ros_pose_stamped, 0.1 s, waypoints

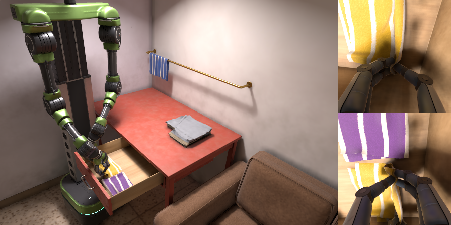R 384 -125 676, 0 4 -100, -15 -99 -4, 0, tips 0 -6 142, 12 8 145, -12 9 145. L 230 -103 676, 1 4 -100, -15 -99 -4, 0, tips 0 5 141, 12 -8 145, -12 -8 144. Base. Camera 1439 -713 1747, -58 67 -47, 74 67 4
right_pose: {position: {x: 0.3838, y: -0.1252, z: 0.6758}, orientation: {x: -0.997, y: 0.074, z: -0.001, w: 0.019}}
right_gripper: {position: 0.0000}
right_thumb: {thumb_x: 0.0000, thumb_y: -0.0064, thumb_z: 0.1419}
right_index: {index_x: 0.0115, index_y: 0.0080, index_z: 0.1451}
right_middle: {middle_x: -0.0115, middle_y: 0.0089, middle_z: 0.1451}
left_pose: {position: {x: 0.2305, y: -0.1034, z: 0.6756}, orientation: {x: -0.997, y: 0.073, z: -0.001, w: 0.021}}
left_gripper: {position: 0.0000}
left_thumb: {thumb_x: 0.0000, thumb_y: 0.0051, thumb_z: 0.1415}
left_index: {index_x: 0.0115, index_y: -0.0078, index_z: 0.1447}
left_middle: {middle_x: -0.0115, middle_y: -0.0084, middle_z: 0.1444}
base: {forward: 0.0000, left: 0.0000, turn_left: 0.000}

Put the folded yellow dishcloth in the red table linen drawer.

right_pose: {position: {x: 0.3836, y: -0.1281, z: 0.6738}, orientation: {x: -0.997, y: 0.074, z: -0.001, w: 0.020}}
right_thumb: {thumb_x: 0.0000, thumb_y: 0.0084, thumb_z: 0.1339}
right_index: {index_x: 0.0115, index_y: -0.0052, index_z: 0.1387}
right_middle: {middle_x: -0.0115, middle_y: -0.0051, middle_z: 0.1389}
left_pose: {position: {x: 0.2303, y: -0.1062, z: 0.6736}, orientation: {x: -0.997, y: 0.073, z: -0.001, w: 0.021}}
left_gripper: {position: 0.0004}
left_thumb: {thumb_x: 0.0000, thumb_y: -0.0081, thumb_z: 0.1343}
left_index: {index_x: 0.0115, index_y: 0.0049, index_z: 0.1385}
left_middle: {middle_x: -0.0115, middle_y: 0.0045, middle_z: 0.1383}
base: {forward: 0.0000, left: 0.0000, turn_left: -0.001}
